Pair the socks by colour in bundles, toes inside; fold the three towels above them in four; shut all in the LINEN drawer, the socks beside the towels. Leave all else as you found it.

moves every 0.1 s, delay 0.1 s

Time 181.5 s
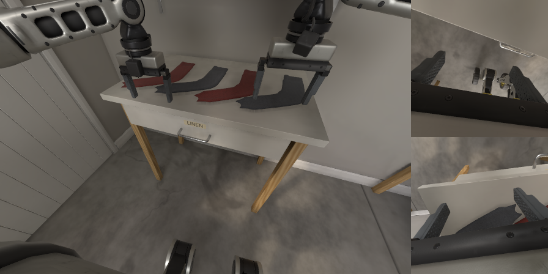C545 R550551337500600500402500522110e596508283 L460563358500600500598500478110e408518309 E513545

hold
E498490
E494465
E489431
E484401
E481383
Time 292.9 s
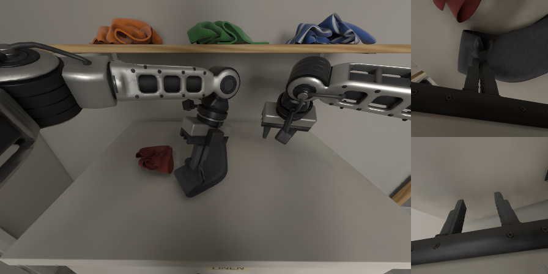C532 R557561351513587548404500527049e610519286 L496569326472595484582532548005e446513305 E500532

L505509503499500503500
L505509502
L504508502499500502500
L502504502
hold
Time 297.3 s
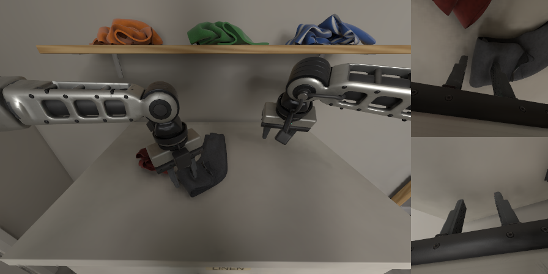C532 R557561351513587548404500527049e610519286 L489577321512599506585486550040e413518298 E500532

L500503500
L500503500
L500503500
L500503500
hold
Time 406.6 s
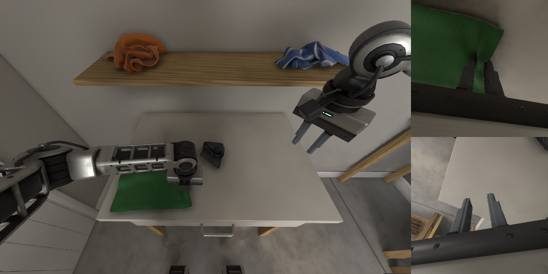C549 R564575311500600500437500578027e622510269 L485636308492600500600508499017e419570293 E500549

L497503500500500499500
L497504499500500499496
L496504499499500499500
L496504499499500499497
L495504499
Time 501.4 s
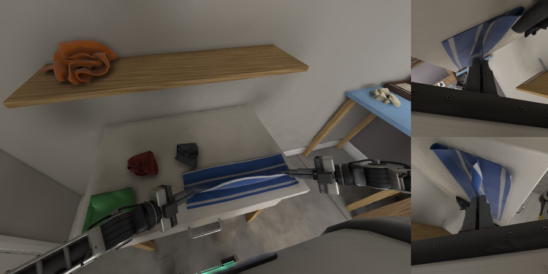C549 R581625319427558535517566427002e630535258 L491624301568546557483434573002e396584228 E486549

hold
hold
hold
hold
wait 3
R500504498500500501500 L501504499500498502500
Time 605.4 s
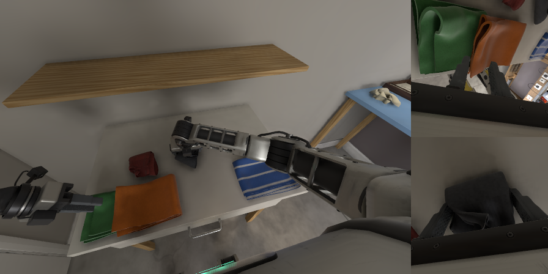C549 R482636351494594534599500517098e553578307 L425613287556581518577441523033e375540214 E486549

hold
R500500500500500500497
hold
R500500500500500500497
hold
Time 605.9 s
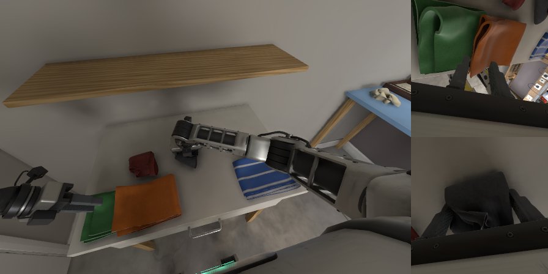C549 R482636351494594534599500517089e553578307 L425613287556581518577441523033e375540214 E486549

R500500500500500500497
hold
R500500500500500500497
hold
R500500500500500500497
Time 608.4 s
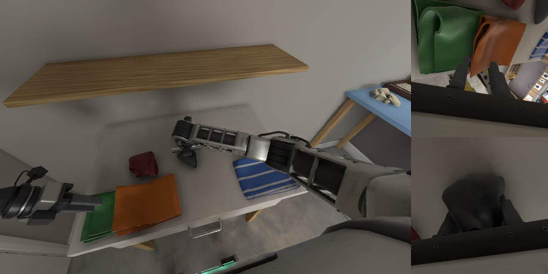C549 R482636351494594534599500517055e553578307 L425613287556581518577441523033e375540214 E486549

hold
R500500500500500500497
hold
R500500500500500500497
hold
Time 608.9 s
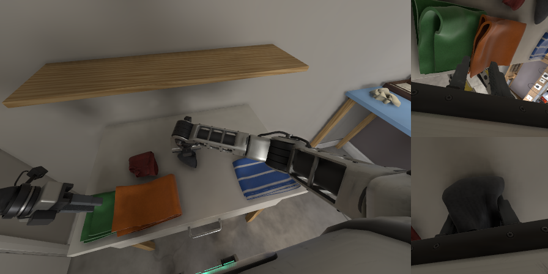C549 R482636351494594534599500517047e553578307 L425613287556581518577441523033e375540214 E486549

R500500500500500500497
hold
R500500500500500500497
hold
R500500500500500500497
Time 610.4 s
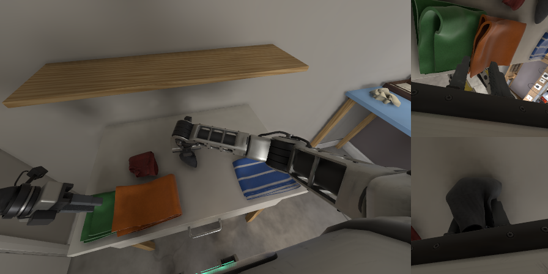C549 R482636351494594534599500517032e553578307 L425613287556581518577441523033e375540214 E486549

hold
R500501500500500500497
hold
R500501500500500500497
hold
R500501500500500500497
hold
R500501500500500500497
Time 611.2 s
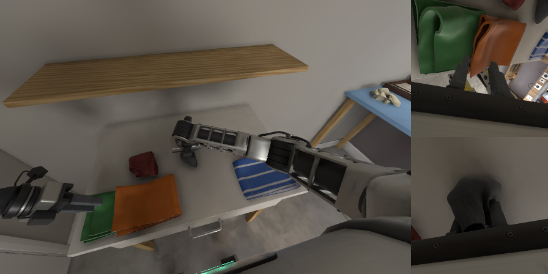C549 R482636351494594534599500517027e553578307 L425613287556581518577441523033e375540214 E486549

hold
R500501500500500500497
hold
R500501500500500500497
hold
R500501500500500500497
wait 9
R501493497500500500495
R503485494
R503481494
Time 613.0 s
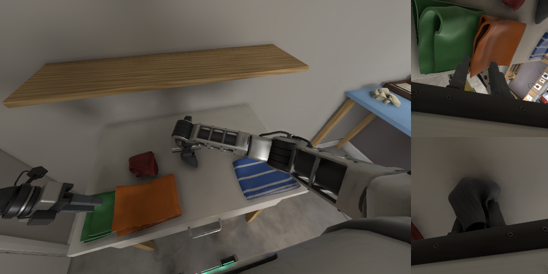C549 R483633350494594534599501517024e554578307 L425613287556581518577441523033e375540214 E486549

R503481494500500499495
R502481494
R503481493
R509483489501500500500
R515485484502500501495
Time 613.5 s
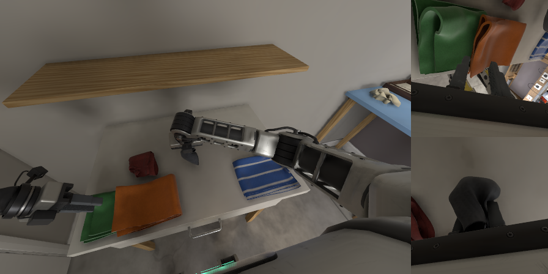C549 R485623346494594534599500517022e557576309 L425613287556581518577441523033e375540214 E486549

R518486481503500501500
R518487481504501500500e522492502
R518487481504500500500e521489504
R518486481503500500500e520489504
R518486481503500501500e519488504
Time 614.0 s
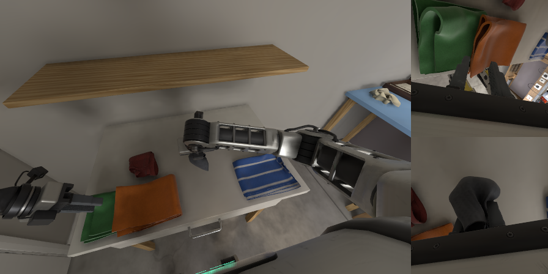C549 R495615335493591541599500517021e569574309 L425613287556581518577441523033e375540214 E486549

R517486481503500501500e517490502
R517486481503500500500e516488503
R517486482504500500500e514486504
R518487482504500500500e514483504
R517488482503501500500e512481506
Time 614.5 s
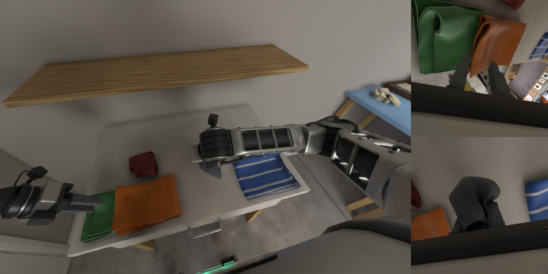C549 R504607325492588547599500517021e579567311 L425613287556581518577441523033e375540214 E486549

R510492489e506487505
R503498497500500500500
R500500500
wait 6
B499500500
B497500500
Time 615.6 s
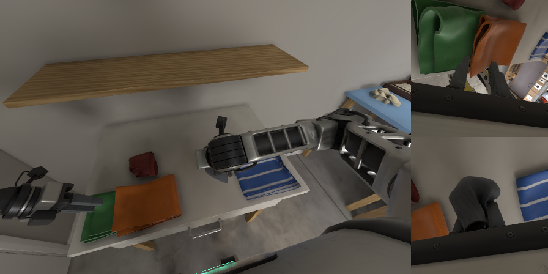C549 R508605321492587549599500517021e582562312 L425613287556581518577441523033e375540214 E486549

B495500500
B494500500
B493500500
B492500500
B492500500
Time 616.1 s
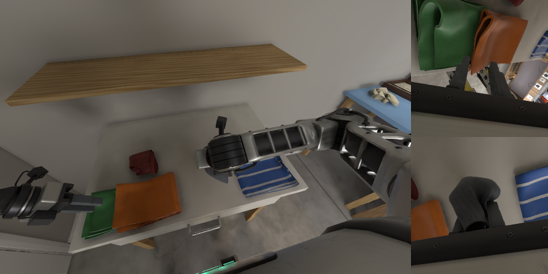C549 R508605321492587549599500517021e582562312 L425614287556581517577441523033e375540214 E486549

B491500500
B490500500
B490500500
B490500500
B490500500
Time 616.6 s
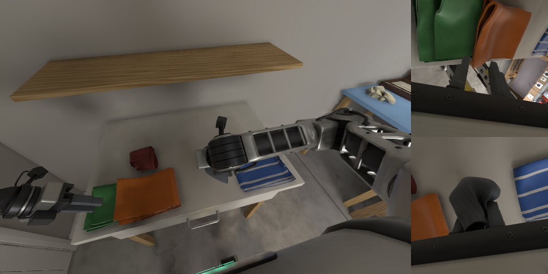C549 R508605321492587549599500517021e582562312 L425613287556581518578441523033e375540214 E486549

B490500500
B491500500
B492500500
B493500500
B494500500
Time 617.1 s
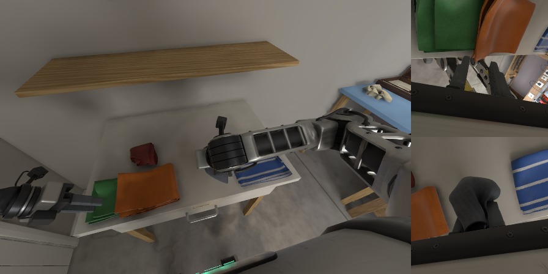C549 R508605321492587549599500517021e582562312 L425613287556581518577441523033e375540214 E486549

B495500500
B496500500
B497500500
hold
hold
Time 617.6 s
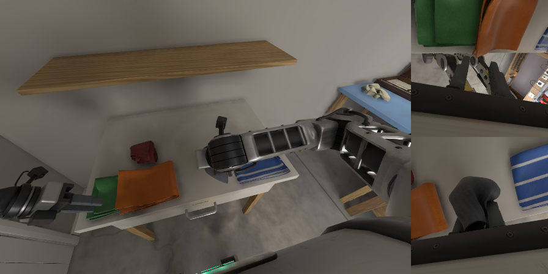C549 R508605321492587549599500517021e582562312 L425613287556581518577441523033e375540214 E486549

B498500500
B496500500
B495500500
B494500500
B493500500
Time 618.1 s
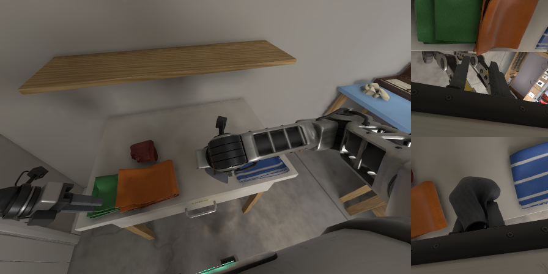C549 R508605321492587549599500517021e582562312 L425613287556581518578441523033e375540214 E486549

B492500500
B491500500
B490500500
B490500500
B490500500
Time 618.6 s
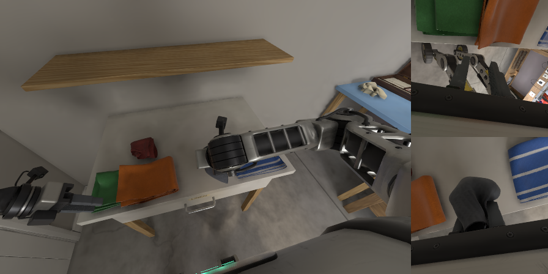C549 R508605321492587549599500517021e582562312 L425614287556581517577441523033e375540214 E486549

B490500499
B490500499
B491500500
B492500500
B492500500
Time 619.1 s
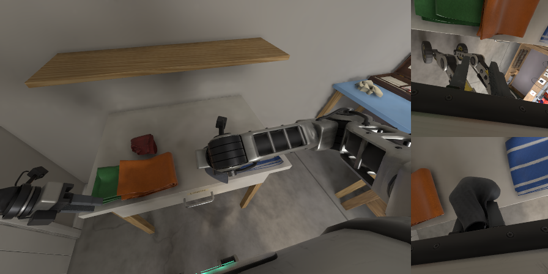C549 R508605321492587549599500517021e582562312 L425613287556581518578441523033e375540214 E486549

B493500500
B494500500
B496500500
B497500500
hold
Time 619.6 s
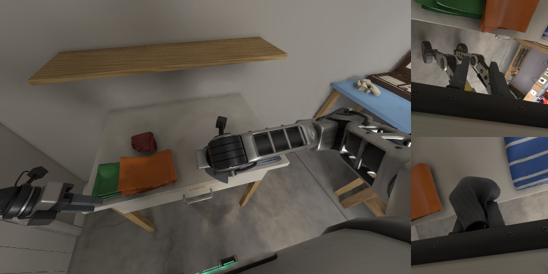C549 R508605321492587549599500517021e582562312 L425613287556581518577441523033e375540214 E486549

hold
B499500500
B497500500
B495500500
B494500500
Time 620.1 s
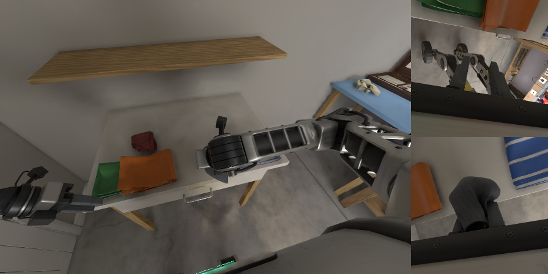C549 R508605321492587549599500517021e582562312 L425614287556581517577441523033e375540214 E486549

B493500500
B492500500
B492500500
B491500500
B490500500
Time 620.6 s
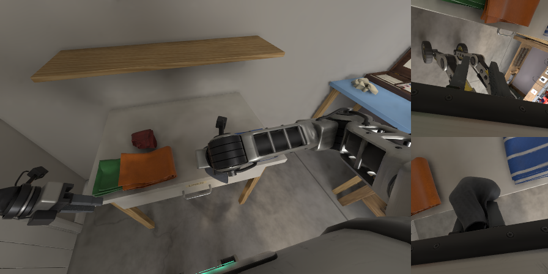C549 R508605321492587549599500517021e582562312 L425613287556581518578441523033e375540214 E486549

B490500500
B490500500
B490500500
B490500500
B491500500
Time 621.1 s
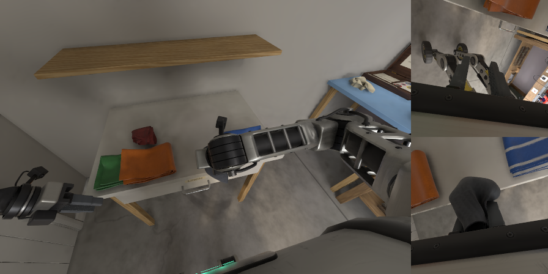C549 R508605321492587549599500517021e582562312 L425614287556581518577441523033e375540214 E486549

B492500500
B493500500
B494500500
B495500500
B496500500
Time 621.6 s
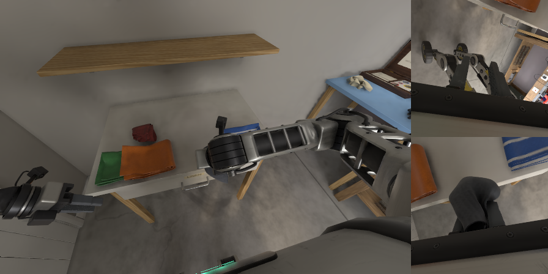C549 R508605321492587549599500517021e582562312 L425613287556581518577441523033e375540214 E486549

hold
hold
B499500500
B498500500
B496500500
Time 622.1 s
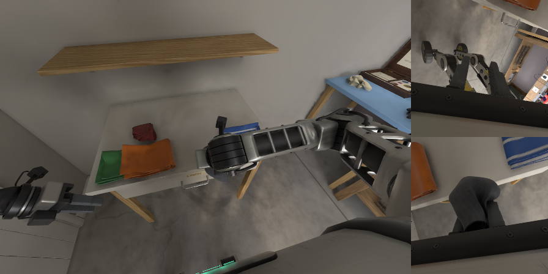C549 R508605321492587549599500517021e582562312 L425614287556581517577441523033e375540214 E486549

B495500500
B494500500
B493500500
B491500500
B491500500
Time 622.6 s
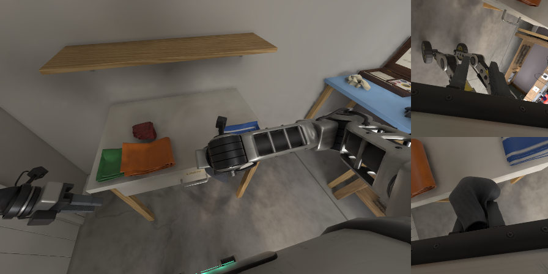C549 R508605321492587549599500517021e582562312 L425614287556581517577441523033e375540214 E486549

B490500500
B490500500
B490500500
B490500499
B490500499
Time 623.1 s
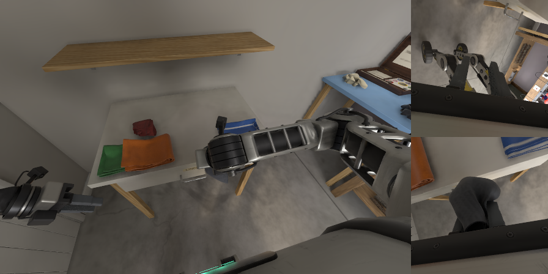C549 R508605321492587549599500517021e582562312 L425613287556581518577441523033e375540214 E486549

B491500500
B492500501
B492500500
B493500500
B495500500
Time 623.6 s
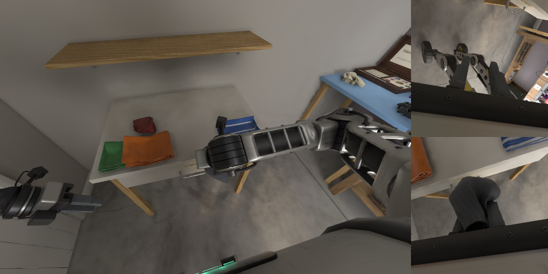C549 R508605321492587549599500517021e582562312 L425614287556581517577441523033e375540214 E486549

B496500500
hold
B499500500
B498500500
B496500500
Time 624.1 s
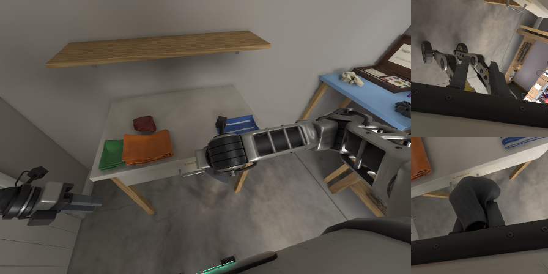C549 R508605321492587549599500517021e582562312 L425613287556581518577441523033e375540214 E486549

B494500500
B492500500
B493500500
B496500500
hold
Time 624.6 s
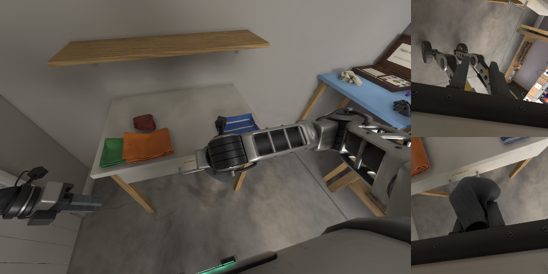C549 R508605321492587549599500517021e582562312 L425613287556581518578441523033e375540214 E486549

hold
hold
hold
hold
R500503500e500503500 L500503500e500503500
R500509500e500509500 L500509500e500509500
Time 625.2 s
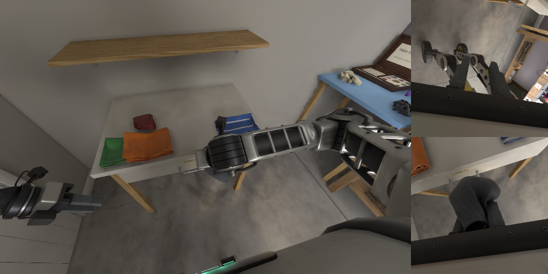C549 R508605321492587549599500517021e582562312 L425613287556581518577441523033e375540214 E486549

R500515500e500515500 L500515500e500515500
R500520500e500519500 L500520500e500519500
R500525500e501522499 L500525500e500523501
R500524500e501522499 L500524500e500523501
R500521500e500521500 L500521500e500521500
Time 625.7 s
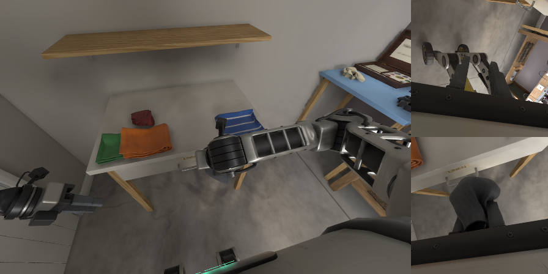C549 R508606321492587549599500517021e582563312 L425615287556581517578441523033e375540214 E486549

R500521500e500521500 L500521500e500521500
R500521500e500521500 L500521500e500521500
R500521500e500521500 L500520500e500520500
R500520500e500520500 L500520500e500520500
R500519500e500520500 L500519500e500519500
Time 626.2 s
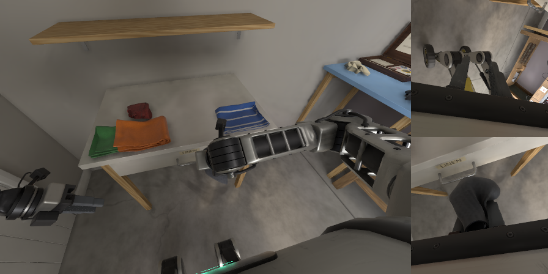C549 R508607321492587549599500517021e582563312 L425615287556581518577441523033e375541214 E486549

R500519500e500520500 L500520500e500520500
R500519499e500520500 L500520500e500520500
R500519499e500519500 L500519500e500520500
R500519500e500519500 L500518500e500519500
R500516500e500518501 L501516500e500518500
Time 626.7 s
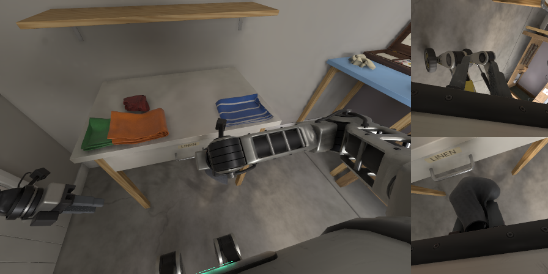C549 R508606321492587549599500517021e582563312 L425615287556581518577441523033e375541214 E486549

R500511500e500515502 L500511500e500514499
R500505500 L500505500
L500501500
hold
hold
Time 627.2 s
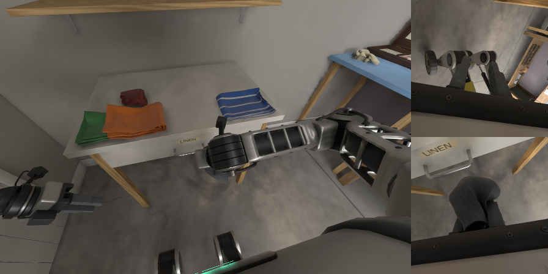C549 R508605321492587549599500517021e582562312 L425613287556581518577441523033e375540214 E486549

hold
E501501
E513507
E533517
E547524
E542521
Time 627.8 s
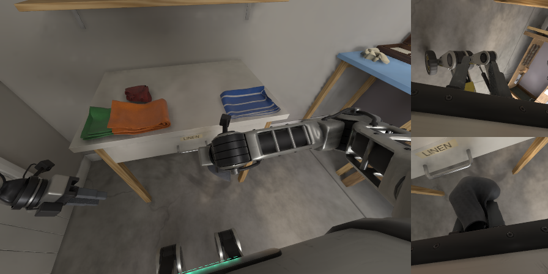C550 R512605321494587549599500512021e586562308 L428613291557581515579441519033e374539221 E489550

hold
hold
hold
hold
hold
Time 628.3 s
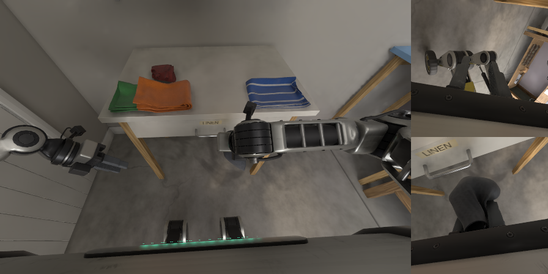C554 R525603319502587550600500497021e596561296 L437612302559581506580441507033e373538241 E497554

hold
R501499500 L501500501501501501496
R505496501499500500500 L507499503504505503500
R510493502498500500500 L513498506507509505500
R512493502498500500500 L515498507508511507500
R512493502498500500500 L515497508508511507500
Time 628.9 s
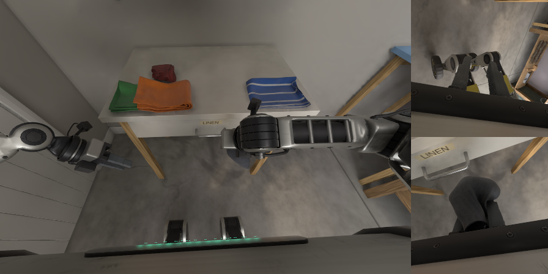C554 R528601320501588548600500497021e598559296 L440612304555584507584446495029e374540243 E497554

R512492502498500500500 L515497508508511507500
R512492501497500500500 L516498508509512507500
R512492502 L516498507509512507500
R512492502498500500500 L515497507508511507500
R512492502497500500500 L516497508508511507500
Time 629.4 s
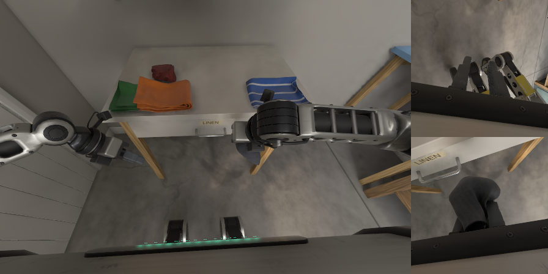C554 R534597321501589545600500497021e605555292 L449610308544589510586460468029e376547250 E497554

R512493502 L516498508509511507500
R512493502498500500500 L515497508509511507500
R512492502498500500500 L515497507508512507500
R512492502498500500500 L516497508508512507500
R512492502497500500500 L516497508509511507500
